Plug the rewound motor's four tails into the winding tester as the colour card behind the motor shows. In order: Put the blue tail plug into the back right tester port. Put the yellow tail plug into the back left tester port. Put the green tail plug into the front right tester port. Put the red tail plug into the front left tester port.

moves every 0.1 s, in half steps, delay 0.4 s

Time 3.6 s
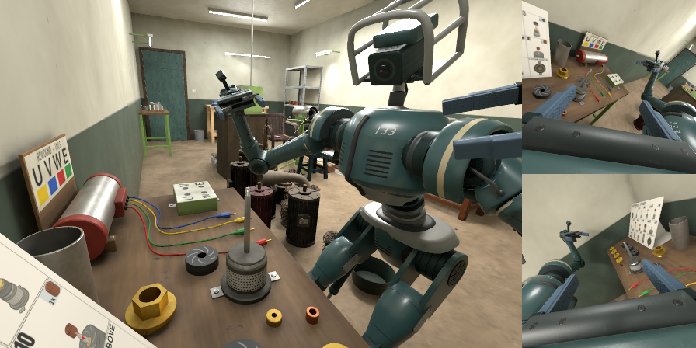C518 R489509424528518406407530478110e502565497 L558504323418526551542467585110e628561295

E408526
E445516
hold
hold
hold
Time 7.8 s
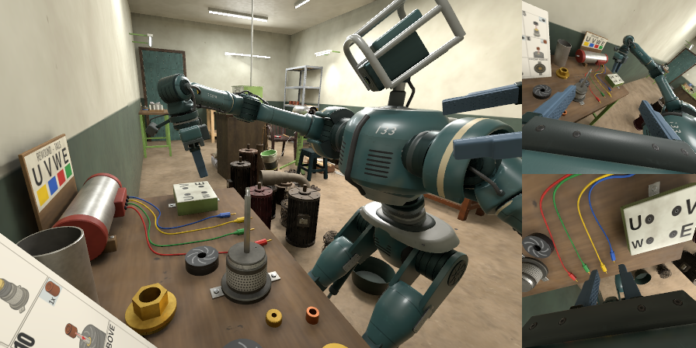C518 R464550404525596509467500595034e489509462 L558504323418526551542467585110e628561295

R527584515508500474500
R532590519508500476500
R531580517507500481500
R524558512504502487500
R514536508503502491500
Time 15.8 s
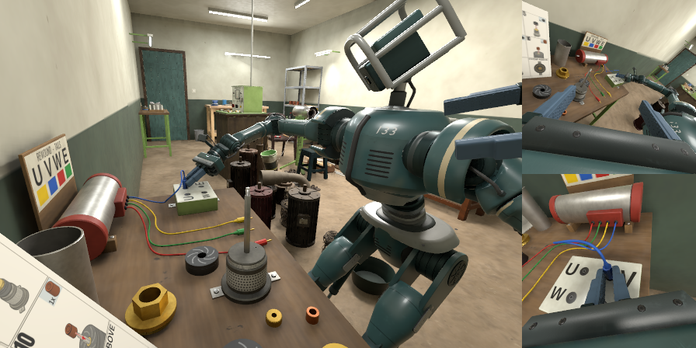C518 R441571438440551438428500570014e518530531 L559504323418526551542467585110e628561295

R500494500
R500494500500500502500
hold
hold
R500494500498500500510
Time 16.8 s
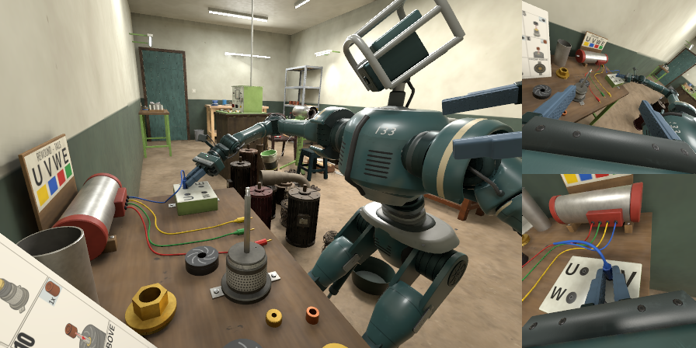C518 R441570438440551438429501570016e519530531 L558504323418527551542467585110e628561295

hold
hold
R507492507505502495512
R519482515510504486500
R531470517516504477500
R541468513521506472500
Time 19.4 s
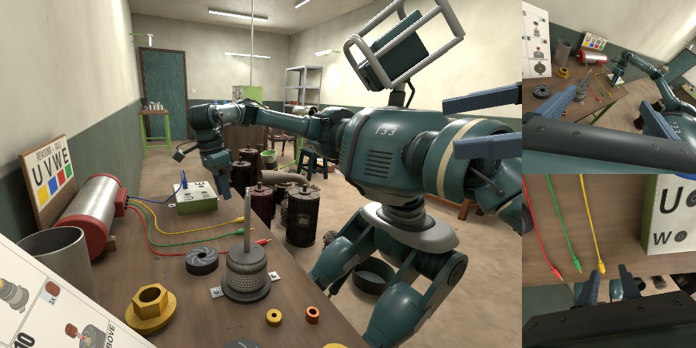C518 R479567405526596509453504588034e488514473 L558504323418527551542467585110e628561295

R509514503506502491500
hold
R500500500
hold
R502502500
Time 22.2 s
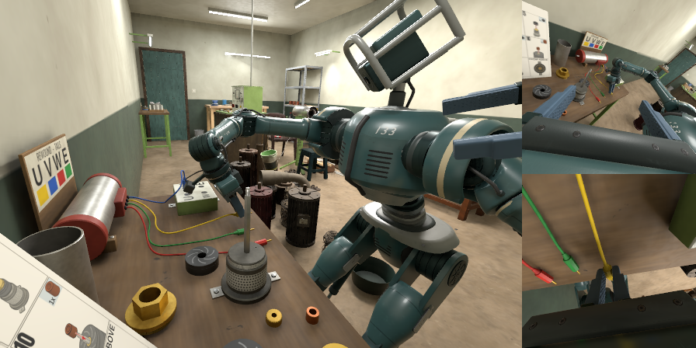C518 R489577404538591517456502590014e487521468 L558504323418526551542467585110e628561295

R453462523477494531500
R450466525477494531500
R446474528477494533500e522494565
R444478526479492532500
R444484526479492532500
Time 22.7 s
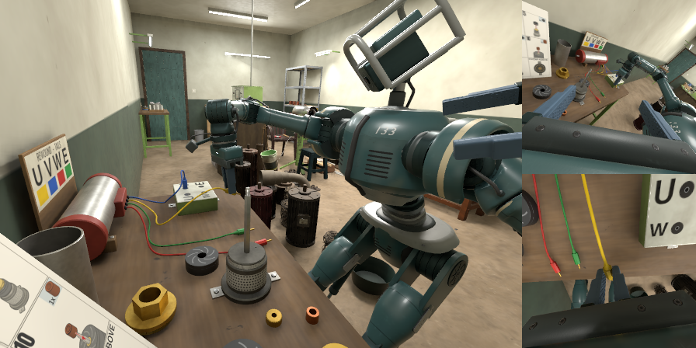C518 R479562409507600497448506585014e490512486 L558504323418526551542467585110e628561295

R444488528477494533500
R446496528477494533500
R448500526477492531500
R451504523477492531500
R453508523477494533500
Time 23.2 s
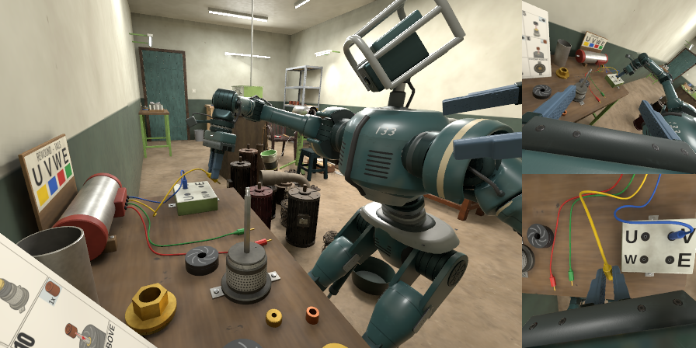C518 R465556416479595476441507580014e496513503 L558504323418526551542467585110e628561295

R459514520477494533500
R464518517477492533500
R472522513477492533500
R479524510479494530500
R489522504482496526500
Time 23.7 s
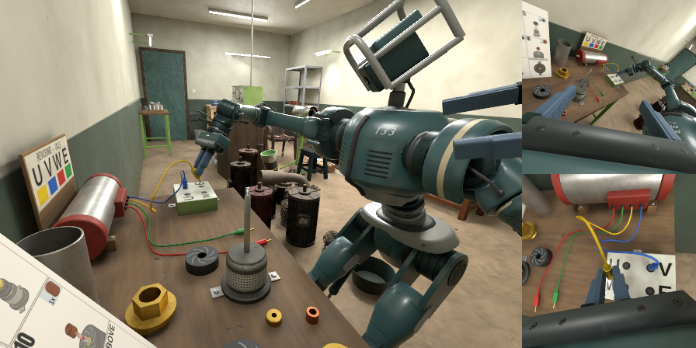C518 R453556422458580458435506576014e503520515 L558504323418526551542467585110e628561295

R496518501487496519500
R498510500494496509500
hold
hold
hold
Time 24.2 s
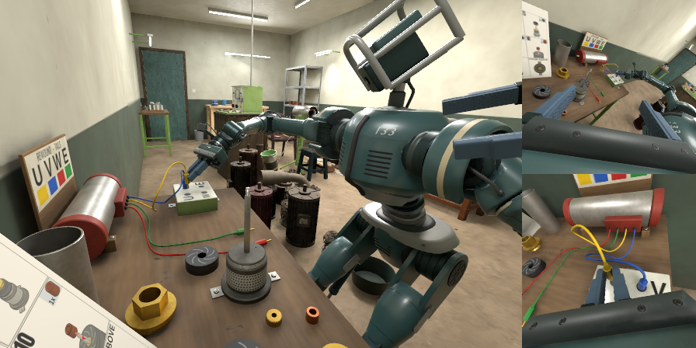C518 R446562425442556442430501571014e511528525 L558504323418526551542467585110e628561295

R500504500
R498510500498500500500
R498512500
R498512500
R500512500
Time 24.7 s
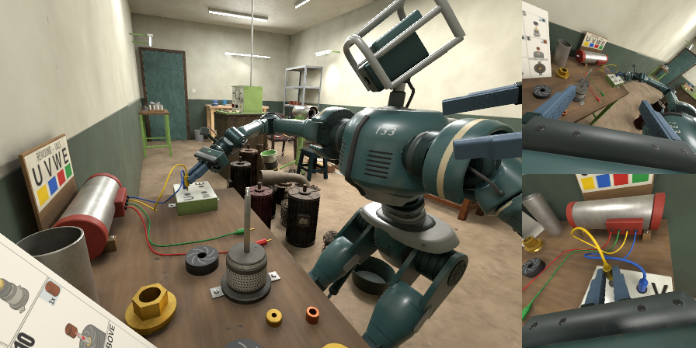C518 R446564425440552439428500570014e512529526 L558504323418526551542467585110e628561295

R500512500
R500512500
R500512500
R500510500
hold
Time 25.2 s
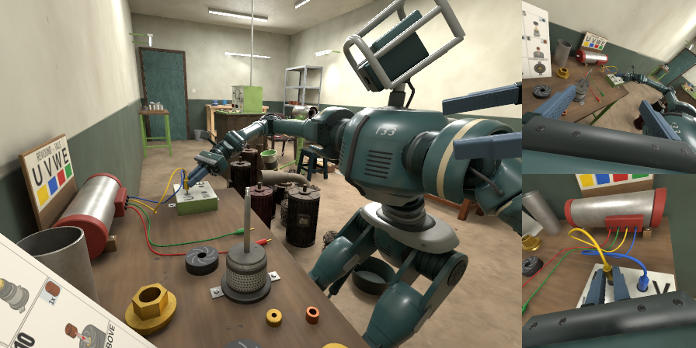C518 R446567425440552439428500570014e512530526 L558504323418526551542467585110e628561295

hold
R500518500502502498500
R500530502503502495500
R500536502505500493500e493500493
R500536502507500493500e493496495
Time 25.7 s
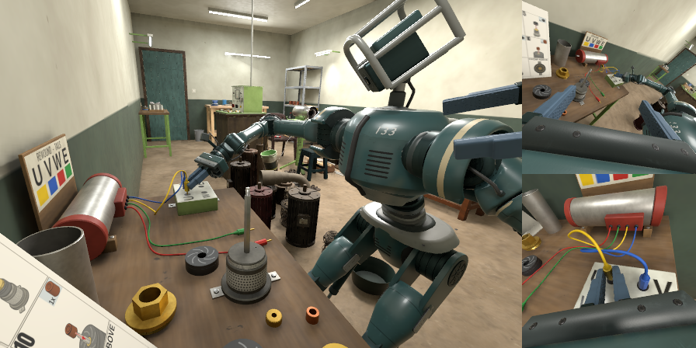C518 R446568425440551438428500570014e512530526 L558504323418526551542467585110e628561295

R500542502
R500544502508500490500
hold
hold
hold
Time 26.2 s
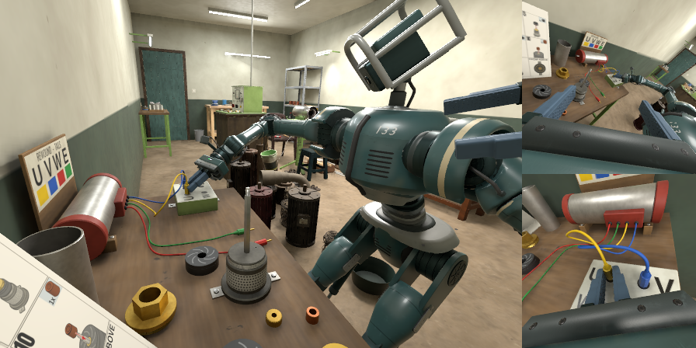C518 R446571425440552439428500570014e511530525 L559504323418526551542467585110e628561295

R500528502505502493500
R500516502503502495500
R500506502500502498500
R500498500
R500496500500500500500
hold
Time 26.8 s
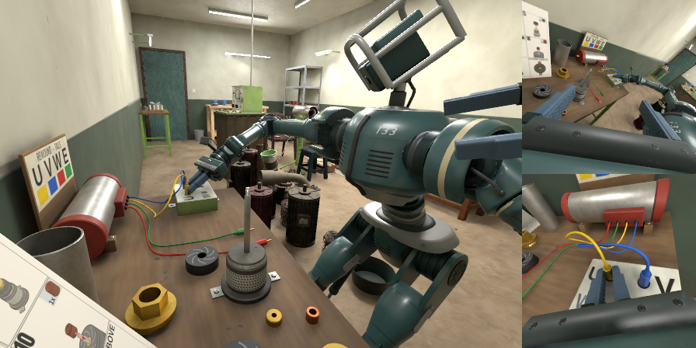C518 R446571425440552439428500570014e511530525 L559504323418526551542467585110e628561295

hold
R500496500498500500510
R500496500498500500508
R500498502500500500500
hold
hold
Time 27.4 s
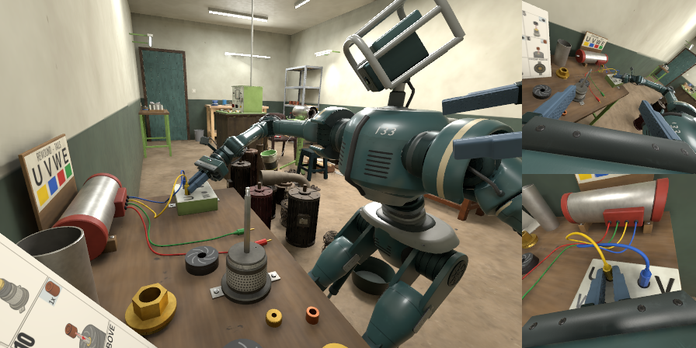C518 R446571425440552439429500570014e512530525 L558504323418527551542467585110e628561295

R500502500
hold
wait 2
R509492506505502493512
R519482515510504486500
R529470517516506479500
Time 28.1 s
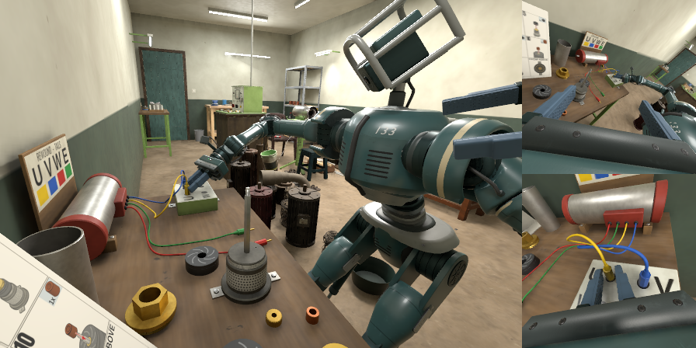C518 R446570425440551438428500570022e512530525 L558504323418526551542467585110e628561295

R539468511519506472500
R544468498523506467500
R542472486523506467500
R540478474523506467500e457464451
R540484464523508467500
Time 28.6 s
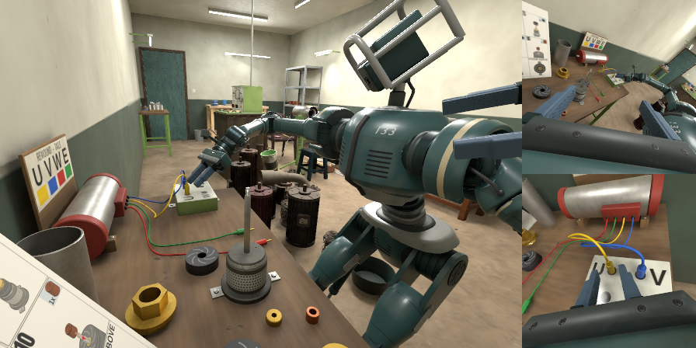C518 R450566428445563445431503572034e513528526 L558504323418526551542467585110e628561295

R539488456523508469500
R537492449523508469500
R536496443523508467500
R536502439523506467500
R535508437521506468500
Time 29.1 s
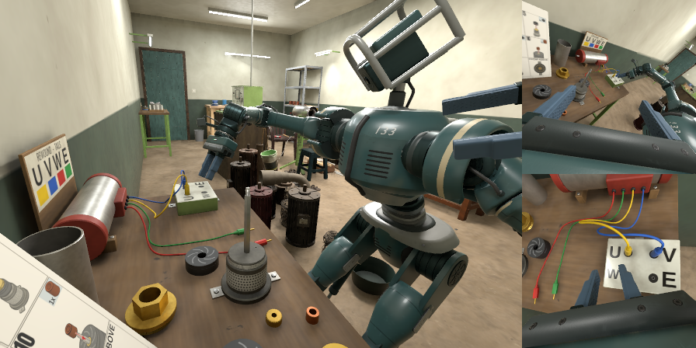C518 R461559422464586463437507577034e504520516 L558504323418526551542467585110e628561295

R535510437521508470500
R535516437523508469500
R534520439523506467500e485494395
R532524443521506468500
R531526448521508470500
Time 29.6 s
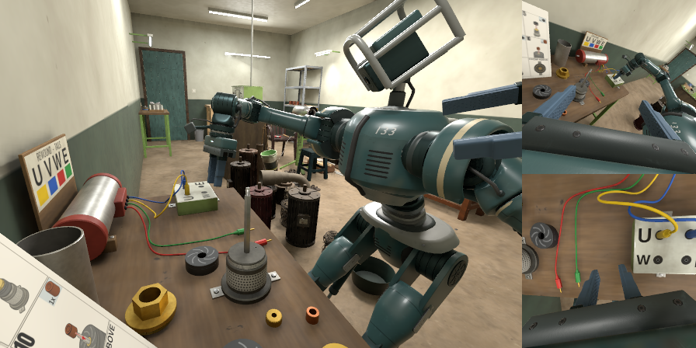C518 R471559407490598484445508583034e492513492 L558504323418527551542467585110e628561295

R533532455523508469500
R532536464523506467500
R530540474521506468500
R527542483519508470500
R523536494518506476500
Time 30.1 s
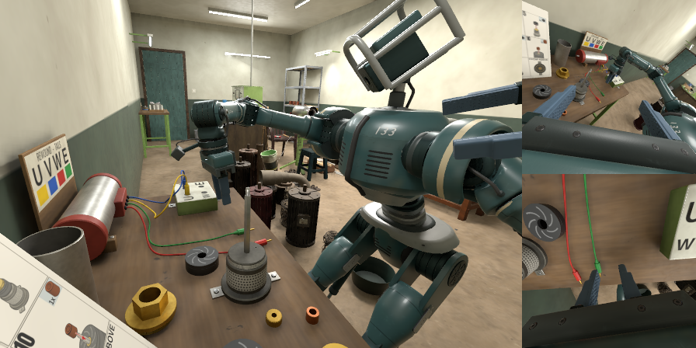C518 R480565392518598504452505588034e488513465 L558504323418527551542467585110e628561295

R516526499513504483500
R509514503506502491500
R502506502
hold
hold
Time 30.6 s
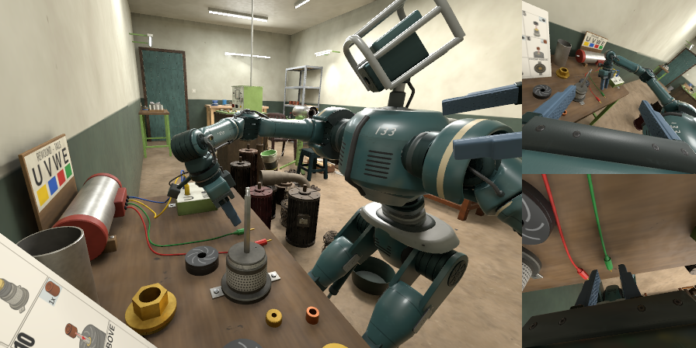C518 R487575387543588520458500591034e490522447 L558504323418527551542467585110e628561295

R505512503
R511524506
R516530507500502500500
R515526505500502500491
R513522504
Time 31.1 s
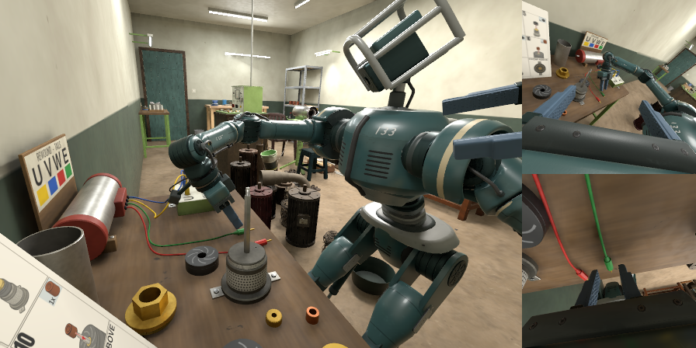C518 R488576387546586521459500591034e490524445 L558504323418526551542467585110e628561295

R509516503
R505508503
hold
hold
R500500498500500500482
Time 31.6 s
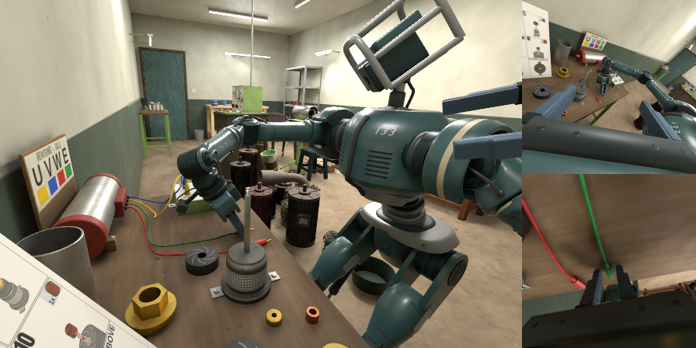C518 R491583388546586521459500591025e489527448 L558504323418526551542467585110e628561295

hold
hold
hold
hold
hold
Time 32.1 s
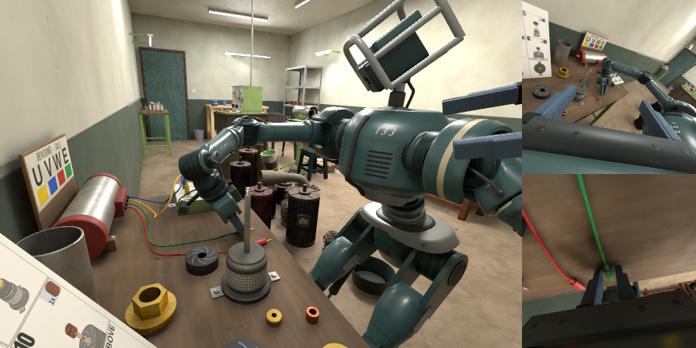C518 R492584389546586521459500591018e489527448 L558504323418526551542467585110e628561295

R498484502495498507500
R497466505490496514500
R492446512484496523500
R485438519481494528500
R477436531477492531500
R473442540477492533500
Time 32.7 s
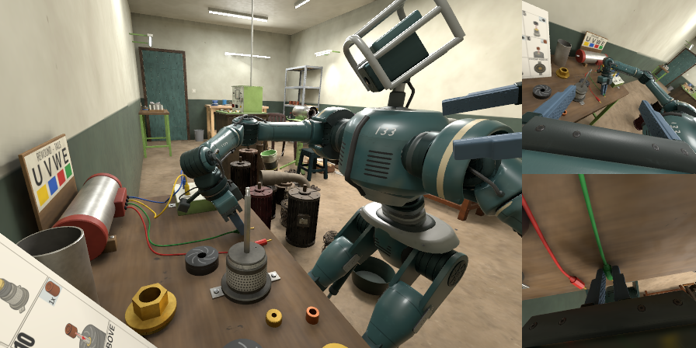C518 R491581389543588519459501591014e489526449 L558504323418526551542467585110e628561295

R466450549477494533500
R463456553479494530500
R458462558479492530500
R455468563479492532500
R451472568477492533500
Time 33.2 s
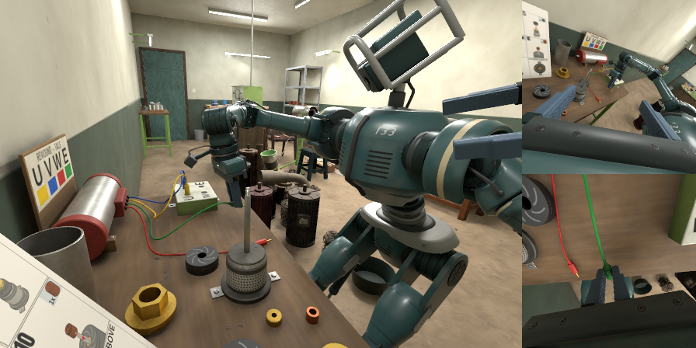C518 R486566396517599503452505588014e488515466 L558504323418526551542467585110e628561295

R452478570477492533500e538504607
R450484570479494532500e543514604
R452490570479494532500e548528597
R451494568479492532500e556532596
R453500565479492532500
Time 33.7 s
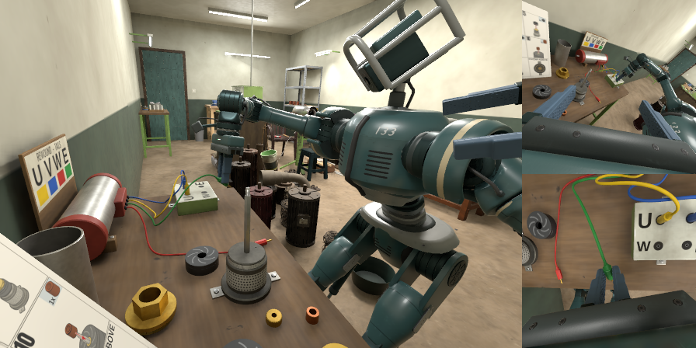C518 R475557413488598483444508583014e492512493 L558504323418526551542467585110e628561295

R456504561479494530500
R460510558477494531500
R464514549477492533500
R469518542477492533500
R475522533477494533500
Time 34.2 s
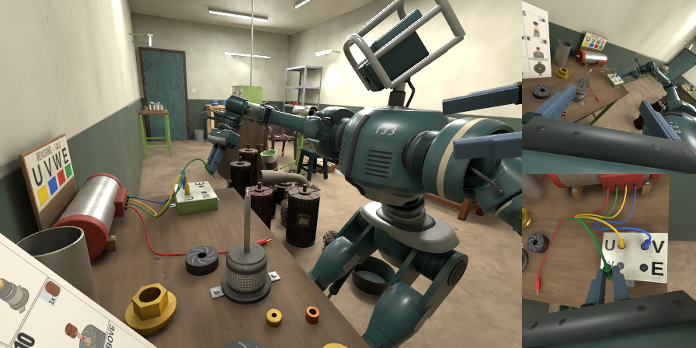C518 R462556430463585463437506577014e506518519 L558504323418526551542467585110e628561295

R480524526479494530500
R488522514482494526500
R495516507487494519500
R500510502494498509500
R500502500496500503500
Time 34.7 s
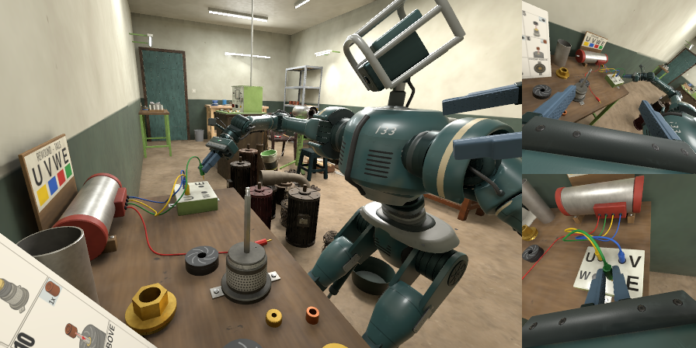C518 R454560442444562445431502572014e524527534 L558504323418526551542467585110e628561295

hold
hold
R498506500
R498510498
R500512498
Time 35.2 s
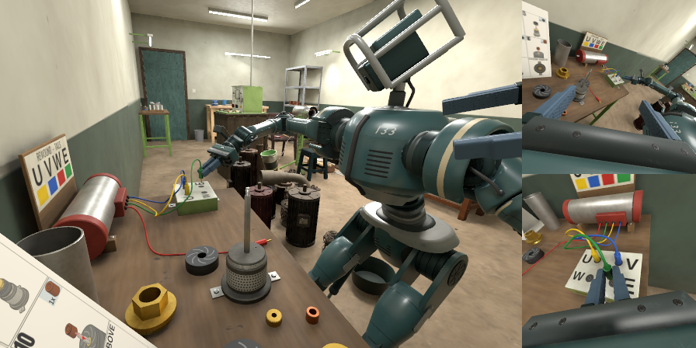C518 R453563443439550438429500570014e530528538 L558504323418526551542467585110e628561295

R500512500498500500500
R500512500
R500512500
R500512500
R500512500
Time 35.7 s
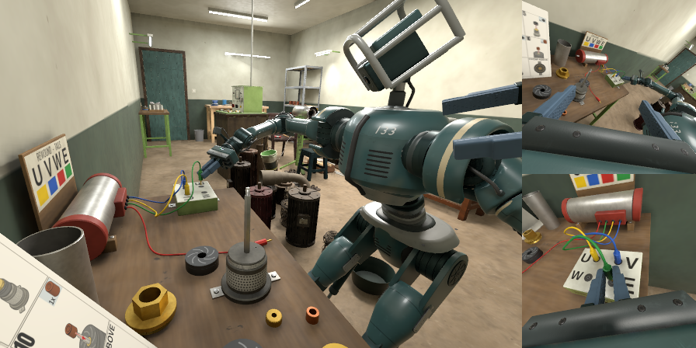C518 R452565443439550438429500570014e529528537 L558504323418526551542467585110e628561295

hold
hold
R500506500
hold
R500508500
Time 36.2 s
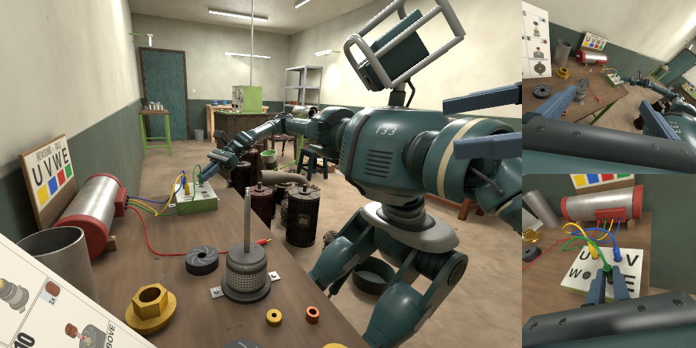C518 R452568443439549438429500570014e529529537 L558504323418526551542467585110e628561295

R500518500504500497500
R500530500505500495500
R500536500505500495500
R500534502505500493500
R500540502506500491500
R500538502506500491500
hold
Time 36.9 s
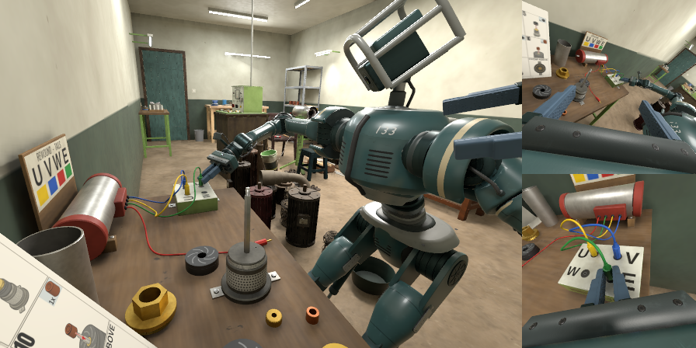C518 R452570443439550438429500570014e529529537 L558504323418526551542467585110e628561295

hold
R500526502505502493500
R500516502503502495500
R500506502502500498500
R500498500500500498500
R500496500
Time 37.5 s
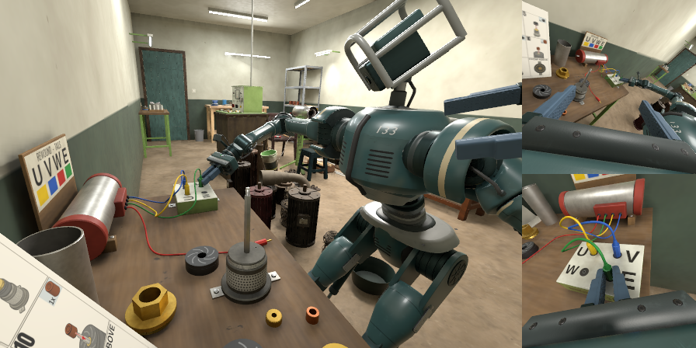C518 R452571443440550438428500570014e528529537 L559504323418526551542467585110e628561295

hold
hold
R500496500498500502510
R500496500498500502508
hold
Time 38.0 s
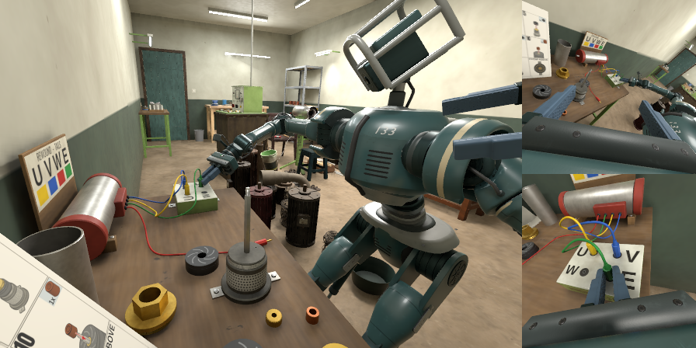C518 R452571443440550438428501570014e528529537 L558504323418527551542467585110e628561295

hold
hold
R500502502
hold
hold
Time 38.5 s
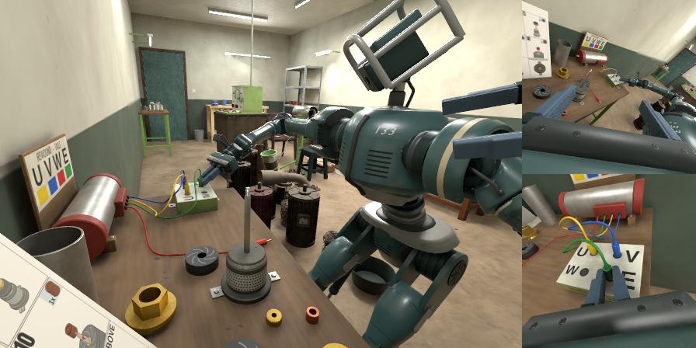C518 R452570443439549438428500570021e529529537 L558504323418526551542467585110e628561295

hold
R509492506505502493512
R519482513512504486500
R532470508516504479500
R540468499521504472500
R545468482523504469500
R547472465525506469500
